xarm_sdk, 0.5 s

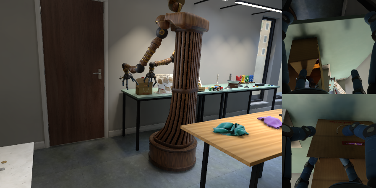R 473 -101 138, 16 -7 -98, 91 40 12, 90, tips 0 -55 179, 55 0 179, 0 55 179, -55 0 179. L 679 66 132, 0 -41 -91, 94 30 -13, 195, tips 0 110 179, 110 0 179, 0 -109 179, -110 0 179. Base. Camera -1118 2056 557, 61 -76 -20, -77 -63 3
right.set_servo_cartesian([472.7, -100.6, 138.2, 173.1, 7.4, 113.0])
right.set_gripper_position(390)
right.move_thumb(0.0, -54.6, 178.5)
right.move_index(54.6, 0.0, 179.0)
right.move_middle(0.1, 54.6, 178.8)
right.move_ring(-55.4, -0.3, 179.2)
left.set_servo_cartesian([678.8, 65.5, 131.7, -171.7, 22.5, 110.9])
left.set_gripper_position(850)
left.move_thumb(0.0, 109.8, 178.8)
left.move_index(109.8, 0.0, 178.8)
left.move_middle(0.5, -109.1, 179.1)
left.move_ring(-109.8, 0.0, 178.8)
base.move(0.0, 0.0, 0.0)

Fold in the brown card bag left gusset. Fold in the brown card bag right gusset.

right.set_servo_cartesian([482.8, -77.6, 99.8, 173.0, 7.2, 113.0])
right.set_gripper_position(392)
right.move_thumb(0.0, -54.5, 178.4)
right.move_index(54.3, 0.0, 178.5)
right.move_middle(0.0, 54.5, 178.9)
right.move_ring(-54.8, 0.2, 178.4)
left.set_servo_cartesian([669.2, 42.2, 92.8, -171.7, 22.7, 110.9])
left.move_middle(0.0, -109.9, 178.8)
base.move(-0.1, 0.0, 0.0)
